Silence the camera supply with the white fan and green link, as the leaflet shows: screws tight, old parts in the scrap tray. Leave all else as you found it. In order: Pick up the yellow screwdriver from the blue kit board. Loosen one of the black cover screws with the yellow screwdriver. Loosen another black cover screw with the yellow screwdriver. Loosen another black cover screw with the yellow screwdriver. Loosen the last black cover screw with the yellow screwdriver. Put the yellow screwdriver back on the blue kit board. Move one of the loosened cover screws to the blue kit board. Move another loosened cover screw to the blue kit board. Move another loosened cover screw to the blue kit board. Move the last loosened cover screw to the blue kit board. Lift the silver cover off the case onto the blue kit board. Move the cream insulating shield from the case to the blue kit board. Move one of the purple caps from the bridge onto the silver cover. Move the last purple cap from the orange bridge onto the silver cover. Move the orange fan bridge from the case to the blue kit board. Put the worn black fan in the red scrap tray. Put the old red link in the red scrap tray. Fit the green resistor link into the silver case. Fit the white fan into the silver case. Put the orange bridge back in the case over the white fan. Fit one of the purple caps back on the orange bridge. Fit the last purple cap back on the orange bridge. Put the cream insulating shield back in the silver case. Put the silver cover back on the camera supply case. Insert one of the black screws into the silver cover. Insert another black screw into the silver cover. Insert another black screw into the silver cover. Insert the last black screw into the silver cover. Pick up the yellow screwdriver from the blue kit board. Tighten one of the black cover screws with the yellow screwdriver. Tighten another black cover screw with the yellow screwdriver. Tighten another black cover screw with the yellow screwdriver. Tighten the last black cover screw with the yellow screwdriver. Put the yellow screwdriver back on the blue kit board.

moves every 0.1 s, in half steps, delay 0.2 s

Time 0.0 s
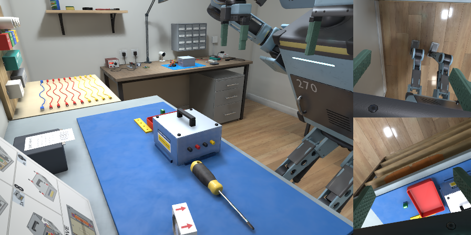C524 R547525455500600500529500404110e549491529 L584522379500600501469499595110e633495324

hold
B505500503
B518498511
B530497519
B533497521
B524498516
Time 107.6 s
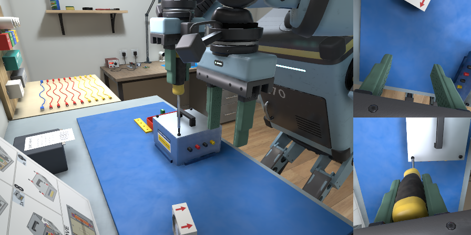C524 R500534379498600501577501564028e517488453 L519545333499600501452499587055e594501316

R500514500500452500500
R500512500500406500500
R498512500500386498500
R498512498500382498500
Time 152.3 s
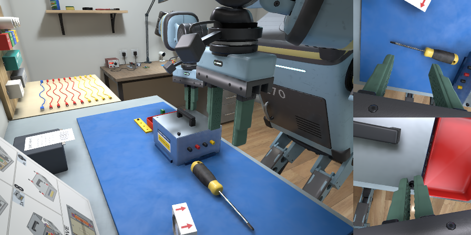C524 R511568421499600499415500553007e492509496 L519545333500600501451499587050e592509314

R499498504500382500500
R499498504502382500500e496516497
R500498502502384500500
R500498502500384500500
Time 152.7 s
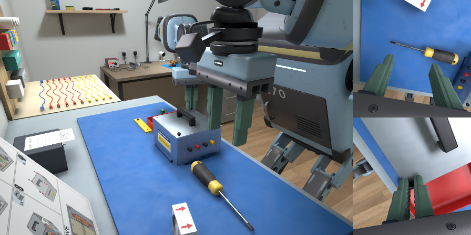C524 R511568421500600499406500467007e491513496 L519545333500600501451499587050e592509314

R498498502500384500500e498510500
R498498502500384502500
R500498502500384502500
R498500502500384500500
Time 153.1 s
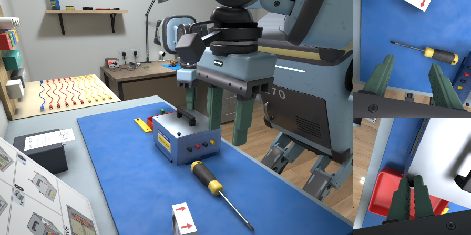C524 R511568421500600499466500406007e490517496 L519545333500600501451499587050e592509314

R498502500500384500500e498510498
R498502500500384502500
R498500500500384502500
R498500500500392500500
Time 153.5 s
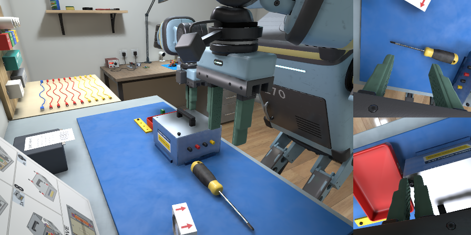C524 R511568421500600499551499414007e490520495 L519545333500600501451499587050e592509314

R500496500500432500500
R500492500500476502500
hold
hold
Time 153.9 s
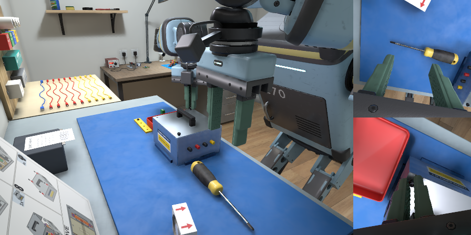C524 R510567422500600499592500461007e489523495 L519545333500600501451499587050e592509314

hold
R500488500
R500476500500502500500e504478501
R496468501500510500500
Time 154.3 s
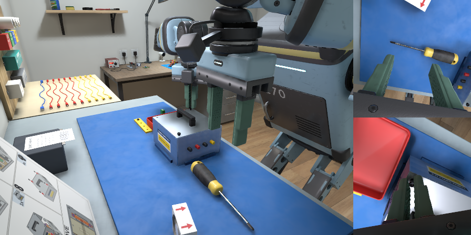C524 R511566422499600499592500462007e489522495 L519545333500600501451499587050e592509314

R491466503500522500500
R485472506500534498500
R481484507500544498500
R476490510500556500500
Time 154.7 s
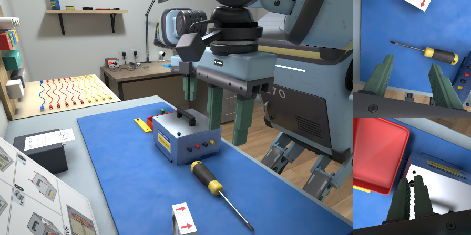C524 R509559422499600499587500451007e490518495 L519545333500600501451499587050e592509314

R474494512500566500500
R469498513500574500500e503490517
R467500513502582500500e503490519
R465502512500586500500e503492517
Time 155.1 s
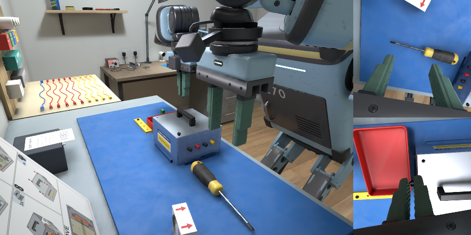C524 R504557424500600499557499418007e490516499 L519545333500600501451499587050e592509314

R463504514500588500500e503494519
R463506514500590500500e503496521
R463508514500590500500e503496519
R463508514500590500500e503496519
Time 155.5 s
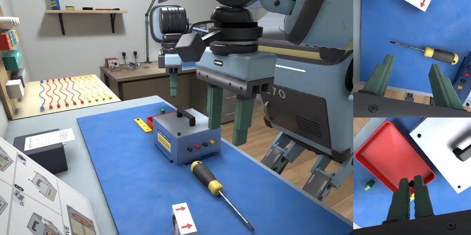C524 R496558427500600500494500400007e491515503 L519545333500600501451499587050e592509314

R465508514500590500500e503496517
R465512516500590500500
R463514514500590500500
R463514514500590500500
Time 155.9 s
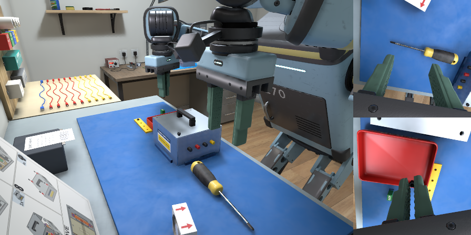C524 R488560431500600499431500427007e492514507 L519545333500600501451499587050e592509314

R465516514502590500500
R465518514502588500500e502498511
R463518514500588502500e503494509
R465518514500588502500
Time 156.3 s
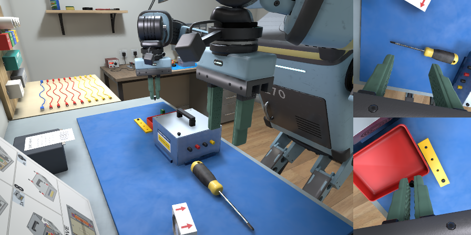C524 R480563434500600500401500488007e492515509 L519545333500600501451499587050e592509314

R465520514500586500500
R469524513500578500500
R472524509500570500500
R476524508500560500500
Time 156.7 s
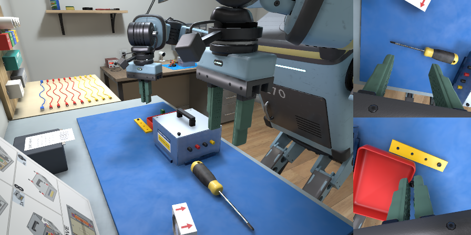C524 R472568437500600499414500551007e492515511 L519545333500600501451499587050e592509314

R480524509500550500500
R485526506500540500500e500504502
R489530504500530500500
R494530501500516500500
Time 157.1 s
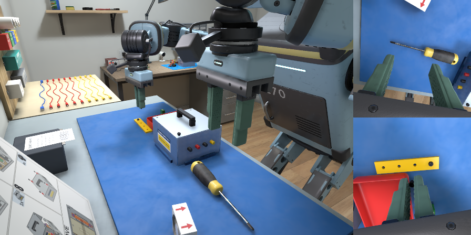C524 R467573439500600499444501583007e492518512 L519545333500600501451499587050e592509314

R498528502
R500516500
hold
hold
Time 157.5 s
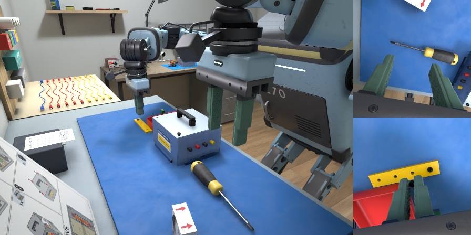C524 R466579440500600499453501588007e491520512 L519545333500600501451499587050e592509314

R502510500
R502520500
R502528502
R502532502
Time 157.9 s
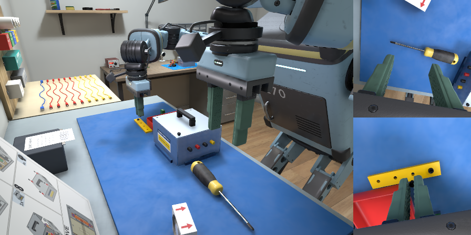C524 R466581439500600499452501588007e491520512 L519545333500600501451499587050e592509314

R500528500
R500520500
R500510500
hold
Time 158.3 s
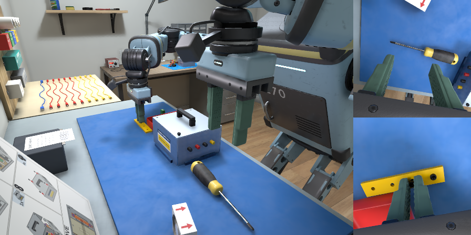C524 R466587440500600499452501588007e491523512 L519545333500600501451499587050e592509314

hold
R500502500
R500504500
hold
R500504500500500500511
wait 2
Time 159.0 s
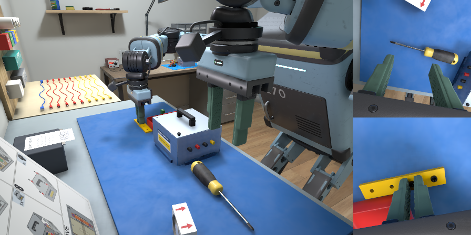C524 R466588440500600499452501588007e491524512 L519545333500600501451499587050e592509314

hold
R500500502
R500488502
R500472500
R501450496500502500500
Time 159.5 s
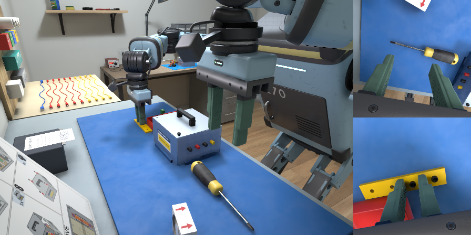C524 R466588440500600499452501588018e491524512 L519545333500600501451499587050e592509314

R504434490500506500500e504464490
R515434472500516500500
R529442450500530500500
R540448432502542500500
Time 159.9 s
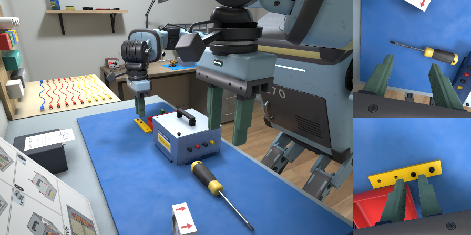C524 R467578439500600499454501589018e491519512 L519545333500600501451499587050e592509314

R546454419502548500500
R549458411500552500500
R552462409498556500500
R552468409500556500500e517468414
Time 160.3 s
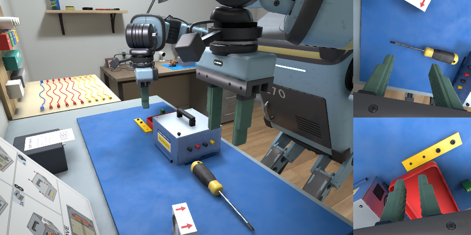C524 R475566425499600500482500598018e491512500 L519545333500600501451499587050e592509314

R552472409500556500500e523468413
R552478409500556500500e527476413
R551482411500554500500e531482414
R549488413498554500500
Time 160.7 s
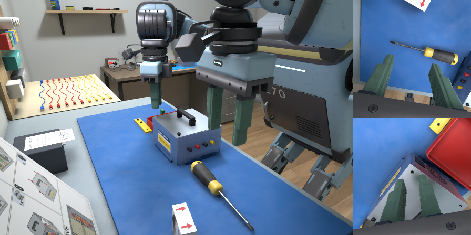C524 R486559404499600500524500597018e495505481 L519545333500600501451499587050e592509314

R547496417498552500500
R540512430500542500500
R529526448500532500500
R515532472498518500500
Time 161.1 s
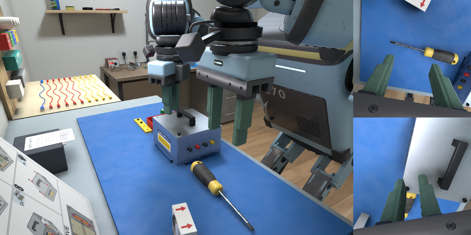C524 R497556385500600499561501579018e502503462 L519545333500600501451499587050e592509314

R503530492
R500518500500500500500
hold
hold
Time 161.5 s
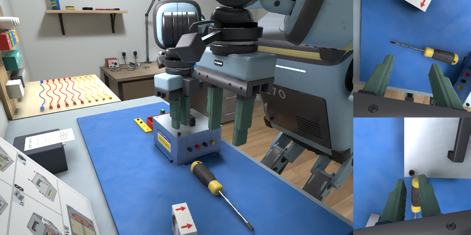C524 R501562378500600499573501569018e505506455 L519545333500600501451499587050e592509314

hold
R497508506
R495518507
R495524505
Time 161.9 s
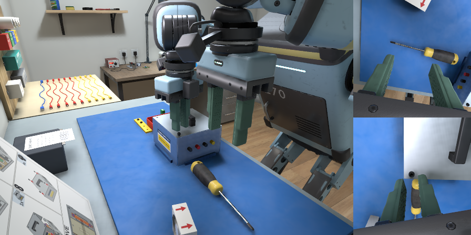C524 R501563378500600500572501569018e505506454 L519545333500600501451499587050e592509314

R498524502
R500518502
R500512500
R500506500
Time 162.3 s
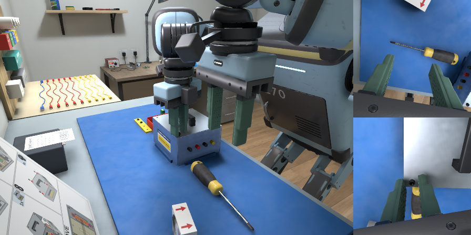C524 R500567379500600500572501569018e503508455 L519545333500600501451499587050e592509314

R500506500
hold
hold
R500500500
R500494500500500500481
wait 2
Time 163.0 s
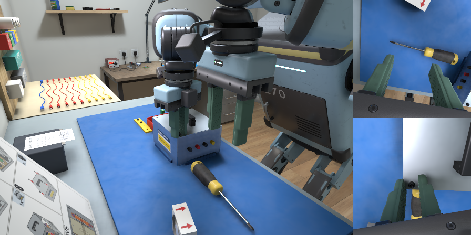C524 R500568379500600500572501569018e503508455 L519545333500600501451499587050e592509314

hold
R500498500500492500500
R500498500500450500500
R500498500500406500500
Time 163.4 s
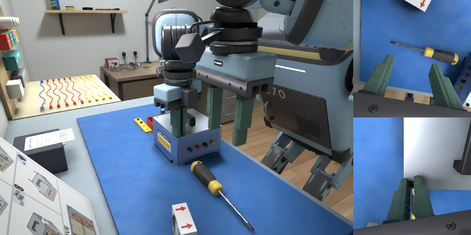C524 R500568379499600499572501569007e503508456 L519545333500600501451499587050e592509314

R500498500500388500500
R500498502500384500500
R500498502500384500500
R500498502500384500500
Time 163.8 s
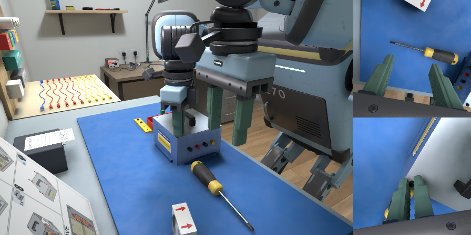C524 R500568379499600500522500598007e502511456 L519545333500600501451499587050e592509314

R500498502500384500500e498506502
R500498502500384500500
R500498502500384500500
R500498502500384500500
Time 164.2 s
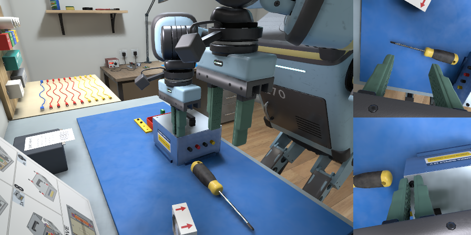C524 R500568379499600499438500578007e501514456 L519545333500600501451499587050e592509314

R500496502500384500500
R500500502500384500500
R500502502500384500500
R500500500500382500500
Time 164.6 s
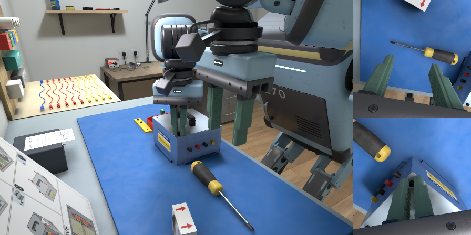C524 R500567379499600499400499502007e501516456 L519545333500600501451499587050e592509314

R500500500500382500500
R500500500500384500500
R500500500500384500500e500504502
R500500500500384500500
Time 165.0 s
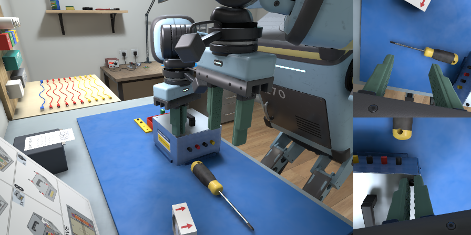C524 R500567379500600499436499423007e500519456 L519545333500600501451499587050e592509314

R500500500500384500500
R500500500500384500500
R500500500500384500500
R502500500500392500500
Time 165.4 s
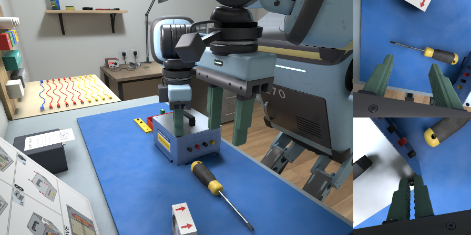C524 R500567379500600499519499402007e500520456 L519545333500600501451499587050e592509314

R500496500500432500500
R500492500500476500500
hold
hold
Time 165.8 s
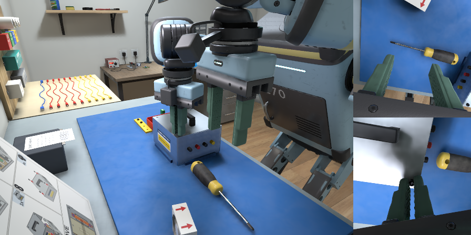C524 R500567379500600500580500440007e500522455 L519545333500600501451499587050e592509314

hold
R500488500
R500474502500502500500
R497466506500510500500
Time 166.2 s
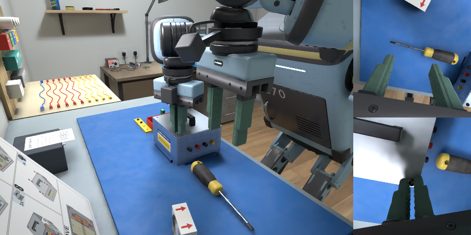C524 R500566379500600500581500441007e500521455 L519545333500600501451499587050e592509314

R494466511500522500500
R489474518500536500500
R484484526500548500500e491480527
R481492531500558500500e488484535
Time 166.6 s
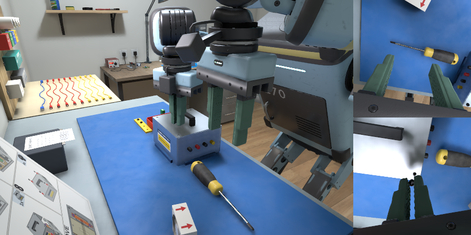C524 R499560380500600499575500434007e500518456 L519545333500600501451499587050e592509314

R480494535500566500500e486490536
R477496541500576498500e483496542
R474500544500586498500
R474504546502590500500
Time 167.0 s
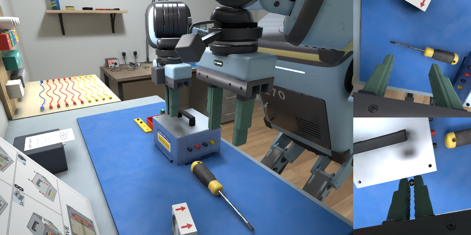C524 R496557387499600499541499409007e497515463 L519545333500600501451499587050e592509314

R474508548502592500500
R474508548500592500500
R472508548500592500500
R472510548500592500500e492492549
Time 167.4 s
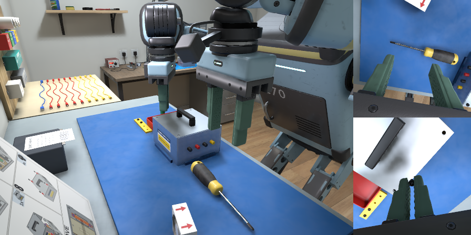C524 R490558397500600499474499403007e494514473 L519545333500600501451499587050e592509314

R474512546500592500500
R474514546500592500500
R472516548500592498500
R472518548500590498500
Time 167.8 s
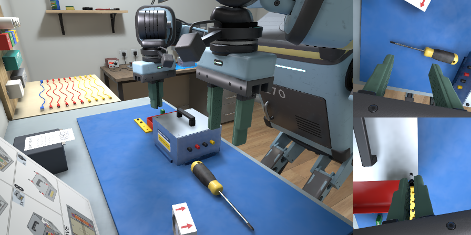C524 R484560408499600499418499443007e492514484 L519545333500600501451499587050e592509314

R474520548502590500500
R474522546502590500500e501498545
R474522544500588500500
R477522543500582500500
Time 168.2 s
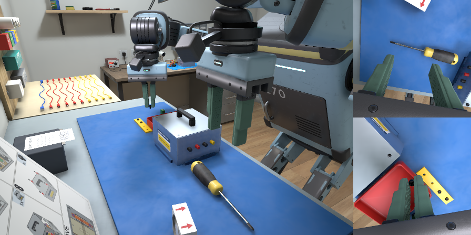C524 R478564418500600500400500509007e491515494 L519545333500600501451499587050e592509314

R478522537500574500500
R483524532500562500500
R485526528502552500500
R488528522500542500500
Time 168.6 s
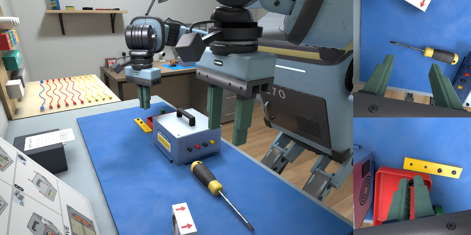C524 R473568427500600499421500561007e491516503 L519545333500600501451499587050e592509314

R491532515500532500500
R495532507500516500500
R498528502500504500500
R500516502
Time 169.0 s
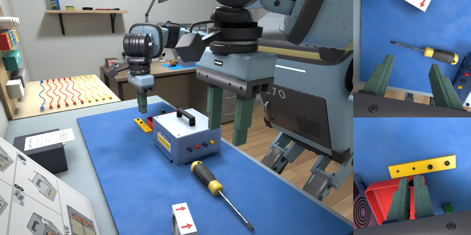C524 R470575433500600499450501587007e491519507 L519545333500600501451499587050e592509314

hold
R500500500
Re501492496
hold
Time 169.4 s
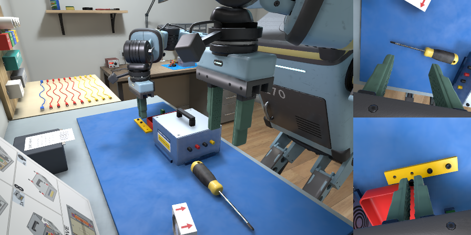C524 R470579433500600499452500588007e490520507 L519545333500600501451499587050e592509314

hold
R502510500
R502520500
R504528503
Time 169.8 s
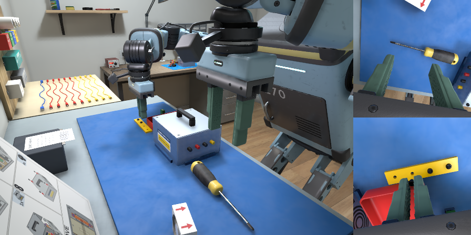C524 R470579433500600499452500588007e491519507 L519545333500600501451499587050e592509314

R504532501
R502528500
R500518500
R500510500
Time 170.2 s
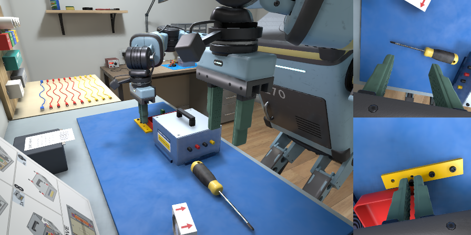C524 R470585433500600499452500588007e490522507 L519545333500600501451499587050e592509314

hold
hold
hold
R500502500
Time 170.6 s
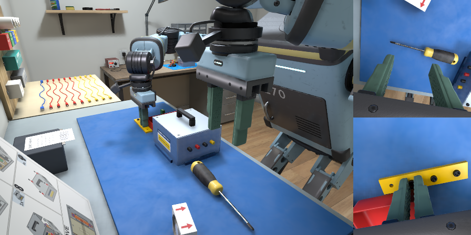C524 R470588433500600499452500588007e490523507 L519545333500600501451499587050e592509314

R500504500
hold
R500502500500500500511
hold
hold
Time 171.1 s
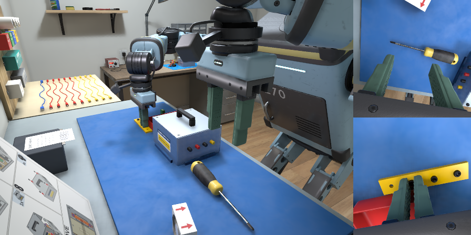C524 R470588433500600499452500588007e490524507 L519545333500600501451499587050e592509314

hold
R500500502
R500490502
R500476500
R500454498
